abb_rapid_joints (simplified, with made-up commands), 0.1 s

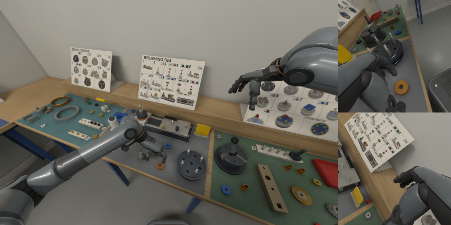R joints 75 111 -57 132 95 -61 38, 509 -291 1209, -1 0 -100, 99 17 -1, 96, tips 17 -13 122, 29 106 123, 6 107 125, -18 107 121. L joints 25 50 -39 124 83 -77 -26, 392 70 921, -22 4 -97, 0 100 4, 39, tips 18 -10 116, 27 -86 122, 6 -44 75, -13 -40 67. Torso joints 706. Base. Head 0 42. Camera 134 0 1467, 74 0 -67, 0 -100 0
T_ROB_R: MoveAbsJ [75.0,110.6,-57.1,132.4,94.5,-60.6,37.8], v10, fine, tool0;
T_ROB_R: g_MoveTo 96.0;
T_ROB_R: Set_thumb [16.9,-12.6,122.0];
T_ROB_R: Set_index [29.1,106.0,123.5];
T_ROB_R: Set_middle [5.6,106.9,124.6];
T_ROB_R: Set_ring [-18.0,106.8,121.1];
T_ROB_L: MoveAbsJ [25.0,49.8,-38.7,124.4,83.0,-77.3,-26.2], v10, fine, tool0;
T_ROB_L: g_MoveTo 38.8;
T_ROB_L: Set_thumb [17.6,-9.9,115.7];
T_ROB_L: Set_index [27.3,-86.4,121.9];
T_ROB_L: Set_middle [5.6,-44.0,75.0];
T_ROB_L: Set_ring [-13.1,-40.4,66.6];
Set_torso [705.7];
Set_base [0.0,0.0,0.0];
Set_head [0.1,42.0];

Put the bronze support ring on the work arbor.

T_ROB_R: MoveAbsJ [74.9,110.6,-57.2,132.3,94.5,-60.6,37.8], v10, fine, tool0;
T_ROB_L: MoveAbsJ [25.1,48.3,-40.7,123.5,81.0,-76.3,-26.0], v80, fine, tool0;
T_ROB_L: g_MoveTo 31.0;
T_ROB_L: Set_thumb [17.6,-13.8,109.7];
T_ROB_L: Set_index [27.2,-77.4,108.9];
T_ROB_L: Set_middle [5.6,-43.9,74.9];
T_ROB_L: Set_ring [-13.2,-40.5,66.2];
Set_head [0.2,42.0];
